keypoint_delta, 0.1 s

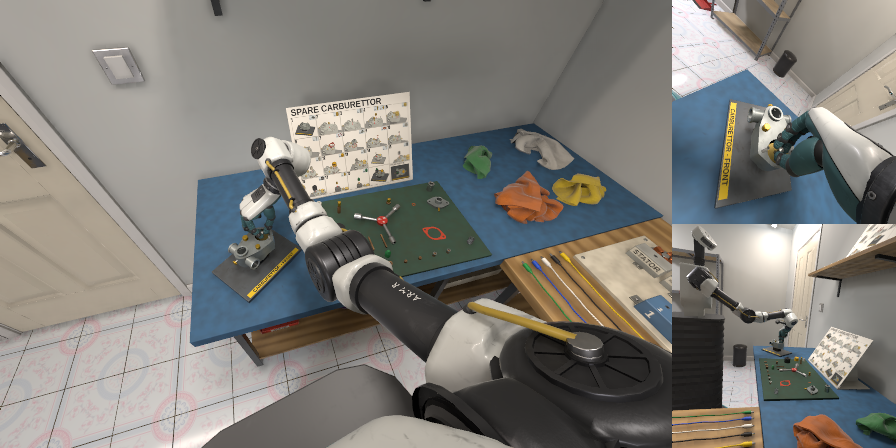R -197 591 475, -4 100 -4, -90 -5 -44, 2, tips 15 37 124, 23 53 125, 7 53 125, -10 41 62, -21 40 56. Base. Head -26 49. Camera 694, 0 76 65, 100 -1 0

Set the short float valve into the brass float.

R499504501496499497504499501t501503499i500498500m500498500r500500500l500500500 E501500
